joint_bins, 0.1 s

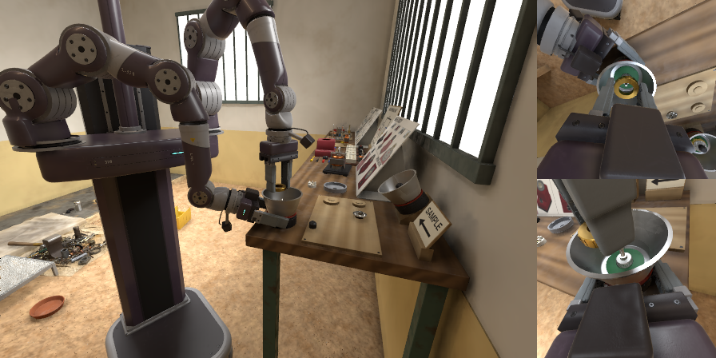R joints -57 57 41 80 1 -69 0, 357 262 22, 52 78 -33, 83 -55 0, 84. L joints 14 13 33 115 -2 19 165, 346 264 108, 0 1 -100, 5 100 1, 42. Torso joints 713. Base. Camera 808 -161 332, -73 61 -31, 64 77 0

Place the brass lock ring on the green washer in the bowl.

128 128 128 128 128 128 128 201 128 128 128 128 128 128 128 87 128 128 128 128
